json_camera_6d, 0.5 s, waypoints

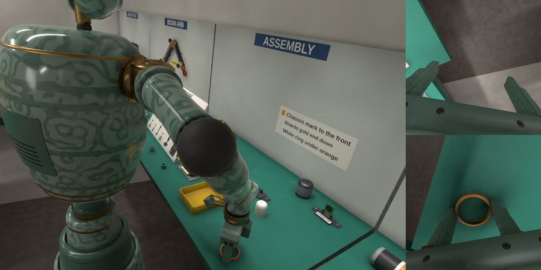R 78 329 734, -8 90 43, 34 -38 86, 57. L -521 -188 1306, -8 89 44, -99 -12 6, 110. Base. Camera 623, 8 -90 -44
{"right": {"position": [0.078, 0.329, 0.734], "rotation": [-0.936, -0.214, 0.280, 0.344, -0.383, 0.857], "gripper": 0.057}, "left": {"position": [-0.521, -0.188, 1.306], "rotation": [-0.101, 0.431, -0.897, -0.991, -0.118, 0.055], "gripper": 0.110}, "base": [0.000, 0.000, 0.000]}

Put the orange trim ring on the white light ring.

{"right": {"position": [0.103, 0.148, 0.745], "rotation": [-0.989, -0.010, -0.149, -0.130, -0.442, 0.888], "gripper": 0.052}, "left": {"position": [-0.521, -0.188, 1.306], "rotation": [-0.101, 0.431, -0.897, -0.992, -0.118, 0.055], "gripper": 0.110}, "base": [0.000, 0.000, 0.000]}
